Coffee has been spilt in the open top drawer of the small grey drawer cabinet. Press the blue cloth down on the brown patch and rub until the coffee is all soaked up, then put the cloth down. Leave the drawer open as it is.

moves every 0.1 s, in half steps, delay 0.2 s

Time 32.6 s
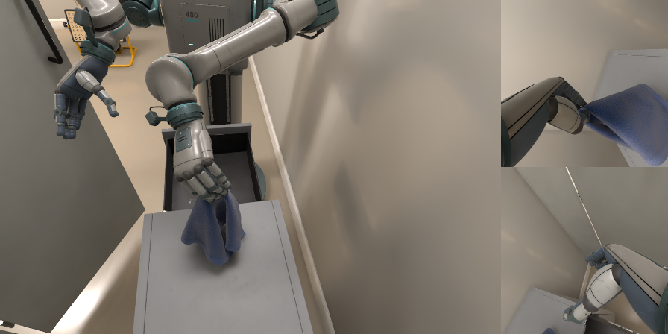C551 R424594355538550422409533476093t515490622i521603619m504605623r487605619l472601598e376533457 L490608321552583479513517598000t515453618i518438622m503443622r488446620l473444607e539554407

L503614472e479556480
L502610483e483554484
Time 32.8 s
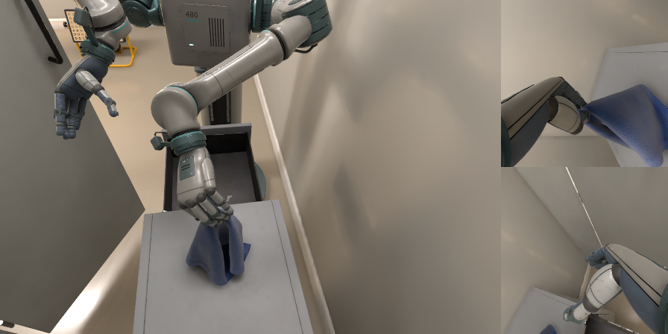C551 R424594355538550422409533476093t515490622i521603619m504605623r487605619l472601598e376533457 L491619314552582478514518597000t515453618i518438622m503443622r488446620l473444607e536561404

L501590489e486546488
L501564494500502500500e490534493
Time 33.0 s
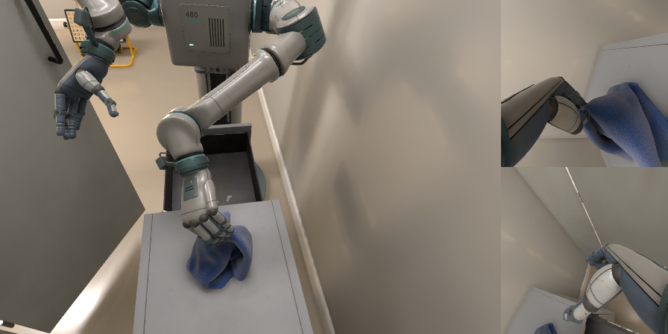C551 R424594355538550422409533476093t515490622i521603619m504605623r487605619l472601598e376533457 L491631311552582477514518597000t515453618i518438622m503443622r488446620l473444607e534567402

L499530497
hold
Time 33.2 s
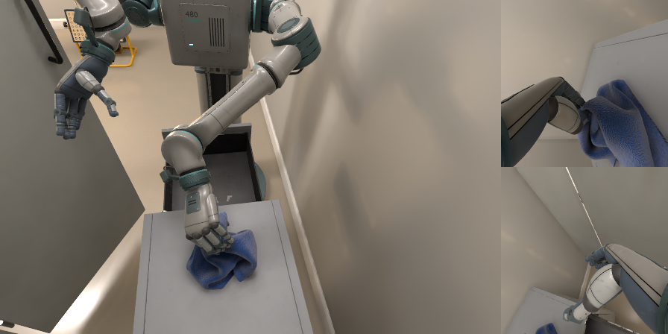C551 R424594355538550422409533476093t515490622i521603619m504605623r487605619l472601598e376533457 L491640310552582477514518597000t515453618i518438622m503443622r488446620l473444607e532572400

L499500502
hold
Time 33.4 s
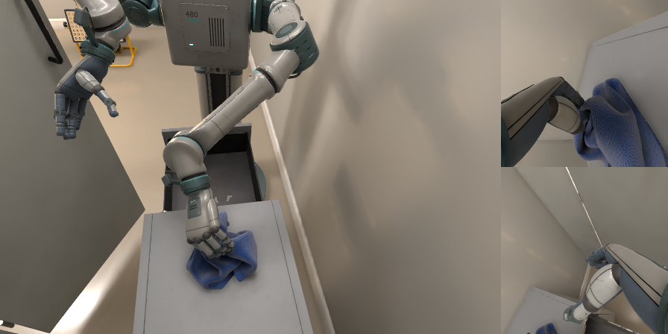C551 R424594355538550422409533476093t515490622i521603619m504605623r487605619l472601598e376533457 L491642310552582477515518597000t515453618i518438622m503443622r488446620l473444607e531574400

hold
Lt504479488i502519494
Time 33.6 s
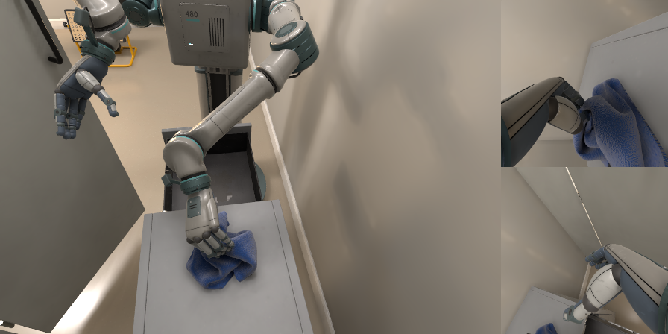C551 R424594355538550422409533476093t515490622i521603619m504605623r487605619l472601598e376533457 L491642310552582477515518597000t515453618i518438622m503443622r488446620l473444607e531574400

Lt509478488i502506499m501503499r500499500
Lt525474488i505473500m500476505r497484503l497495501
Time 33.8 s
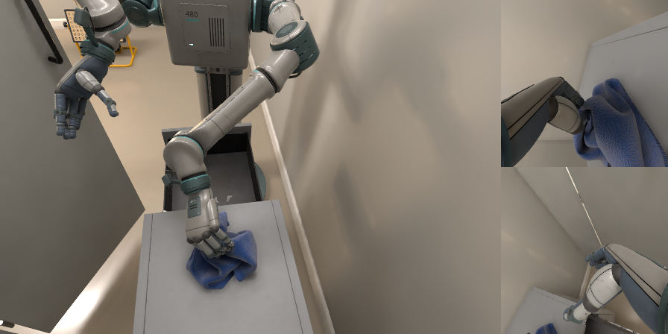C551 R424594355538550422409533476093t515490622i521603619m504605623r487605619l472601598e376533457 L491642310552582477515518597000t515453618i518438622m503443622r488446620l473444607e531574400

Lt539469482i509442488m500437497r494454500l489477500
Lt543468474i512431467m501422481r492429484l482454489
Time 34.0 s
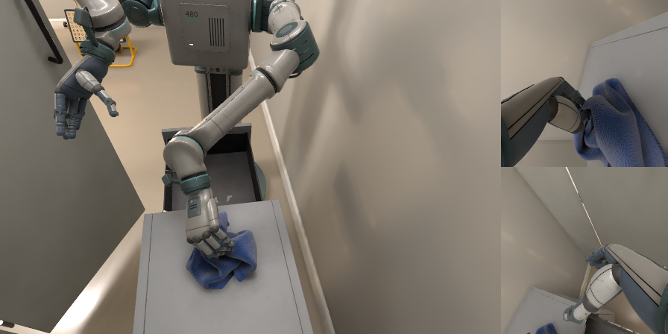C551 R424594355538550422409533476093t515490622i521603619m504605623r487605619l472601598e376533457 L491642310552582477515518597000t518451618i520435623m504440623r488445620l473444607e531574400

Lt527479476m502434468r493432469l483447474
Lt513487483r496458471l489461472
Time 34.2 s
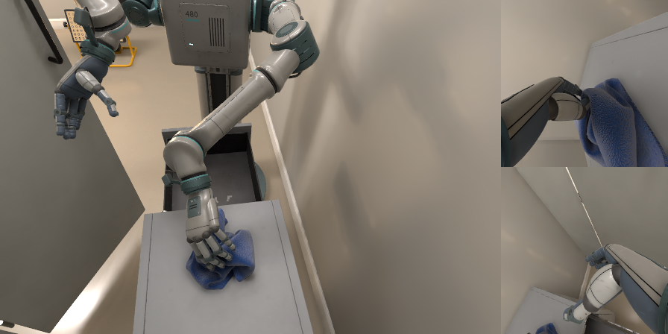C551 R424594355538550422409533476093t515490622i521603619m504605623r487605619l472601598e376533457 L491642310552582477515518597018t548429607i526394618m503398626r483413622l465429608e531574400

Lt502495494i502493492m501486485l497481481
Lt500499500r499494493
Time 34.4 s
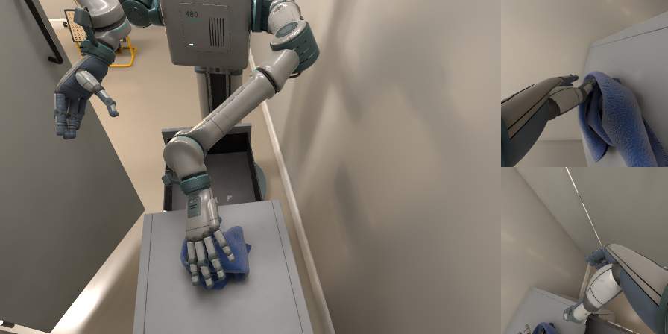C551 R424594355538550422409533476093t515490622i521603619m504605623r487605619l472601598e376533457 L491642310552582477515518597042t566415590i533362595m505355603r479366601l453392592e531574400

Lt501500500m500498497l500498497
Ll500499499
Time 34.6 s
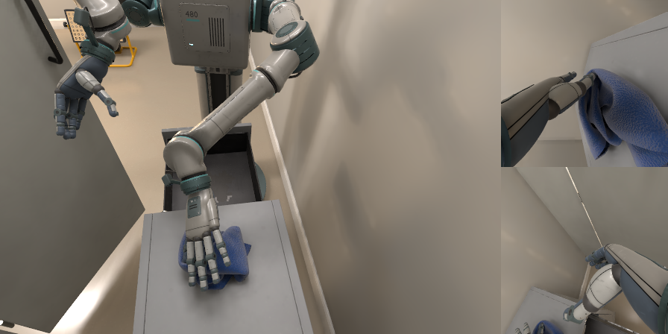C551 R424594355538550422409533476093t515490622i521603619m504605623r487605619l472601598e376533457 L491642310552582477515518597044t568413587i533359591m505349595r478358592l451381580e531574400

hold
hold
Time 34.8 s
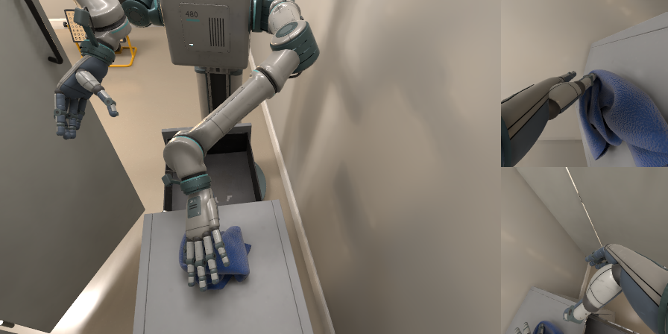C551 R424594355538550422409533476093t515490622i521603619m504605623r487605619l472601598e376533457 L491642310552582477515518597045t568413588i534358590m505348594r477356589l452380579e531574400

L499480502
L499458506
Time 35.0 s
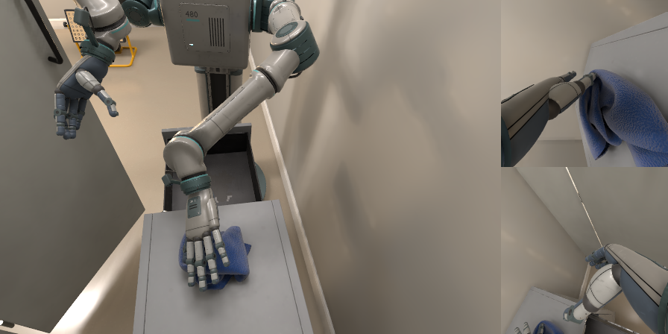C551 R424594355538550422409533476093t515490622i521603619m504605623r487605619l472601598e376533457 L491642310552582477515518597045t569413587i534358590m505347593r477356589l452380579e531574400

L497438514
L498430521e519462510
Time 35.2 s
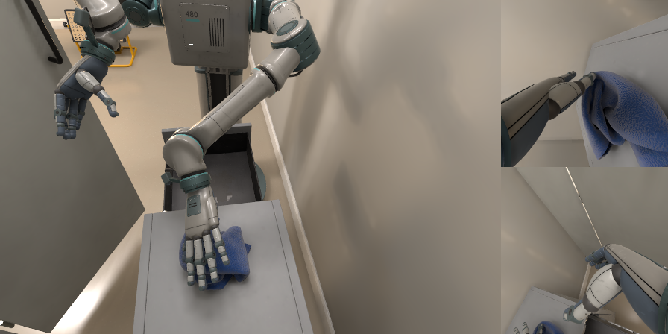C551 R424594355538550422409533476093t515490622i521603619m504605623r487605619l472601598e376533457 L491639310552582477515518597045t569413587i534358590m505347593r477356589l452380579e532573400

L497424532e524456515
L493424544e525454518
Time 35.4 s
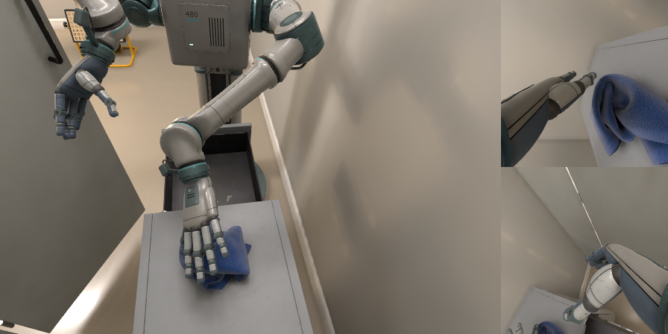C551 R424594355538550422409533476093t515490622i521603619m504605623r487605619l472601598e376533457 L491632312551582476515518597045t569413587i534358590m505347593r477356589l452380579e533569401

L491426552e523452521
L493434553e518456521
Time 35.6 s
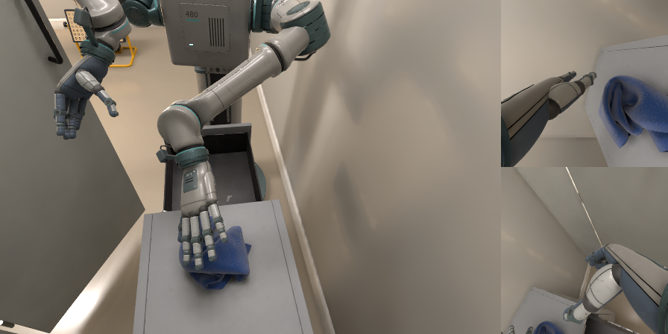C551 R424594355538550422409533476093t515490622i521603619m504605623r487605619l472601598e376533457 L490622317551582476515519597045t569413587i534358590m505347593r477356589l452380579e537562403

L494450542e514468516
L496464529
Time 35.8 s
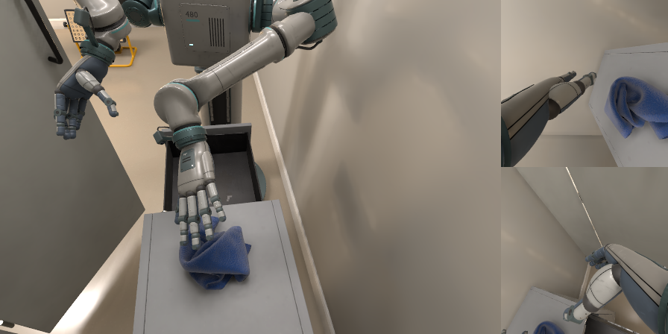C551 R424594355538550422409533476093t515490622i521603619m504605623r487605619l472601598e376533457 L489616322551582476515519597045t569413587i534358590m505347593r477356589l452380579e538559405

L497484514
hold
